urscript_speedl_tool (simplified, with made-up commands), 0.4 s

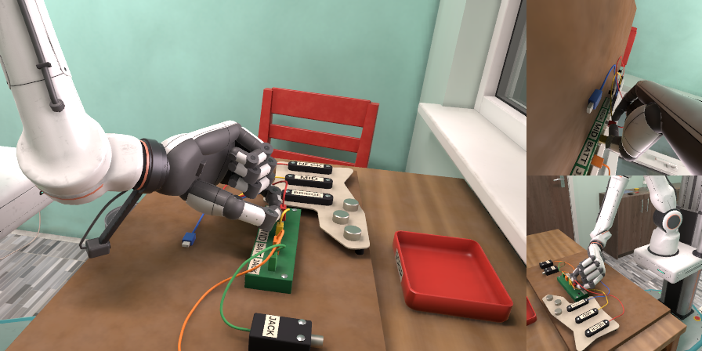R 46 288 544, 92 37 -7, 10 -4 99, 0, tips 23 50 155, 26 79 157, 9 64 89, -15 61 79, -31 59 72. Base. Camera 1106, 2 40 92, 100 -6 0

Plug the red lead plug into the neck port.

speedl(in_tool([-0.002, -0.001, -0.003, 0.11, -0.03, 0.04]), a=5)
rq_move(254)
set_thumb([-0.002, -0.019, 0.009])
set_index([-0.005, 0.019, 0.011])
set_middle([0.000, 0.000, 0.000])
set_ring([0.000, 0.000, 0.000])
set_little([-0.002, 0.001, -0.003])
set_base([0.000, 0.000, 0.000])
